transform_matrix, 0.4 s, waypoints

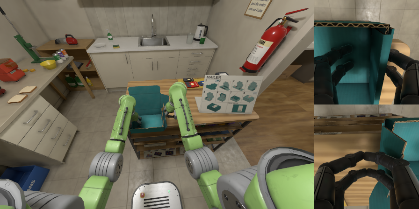R 521 -147 977, 18 -1 -98, 2 100 0, 0, tips 18 -10 140, 18 1 136, -18 5 138, -18 -6 138. L 529 125 879, 4 3 -100, 2 100 3, 51, tips 18 33 146, 18 -33 146, -18 -33 147, -18 33 147. Base. Head -6 48. Camera 107 -8 1553, 66 -7 -74, -10 -99 0
right matrix: -0.983 0.017 0.180 0.521 0.016 1.000 -0.007 -0.147 -0.180 -0.004 -0.984 0.977; gripper: 0.000; thumb: 0.018 -0.010 0.140; index: 0.018 0.001 0.136; middle: -0.018 0.005 0.138; ring: -0.018 -0.006 0.138
left matrix: -0.999 0.019 0.044 0.529 0.020 0.999 0.029 0.125 -0.044 0.030 -0.999 0.879; gripper: 0.051; thumb: 0.018 0.033 0.146; index: 0.018 -0.033 0.146; middle: -0.018 -0.033 0.147; ring: -0.018 0.033 0.147
base: 0.000 0.000 0.000
head: -0.100 0.841

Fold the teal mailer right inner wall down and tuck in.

right matrix: -0.984 0.015 0.178 0.523 0.015 1.000 -0.003 -0.089 -0.178 -0.001 -0.984 0.968; gripper: 0.058; thumb: 0.018 -0.029 0.146; index: 0.018 0.046 0.148; middle: -0.018 0.028 0.147; ring: -0.018 -0.028 0.147
left matrix: -0.999 0.011 0.050 0.528 0.014 0.999 0.052 0.124 -0.049 0.052 -0.997 0.866; gripper: 0.069; thumb: 0.018 0.032 0.146; index: 0.018 -0.052 0.148; ring: -0.018 0.032 0.146
head: -0.102 0.841
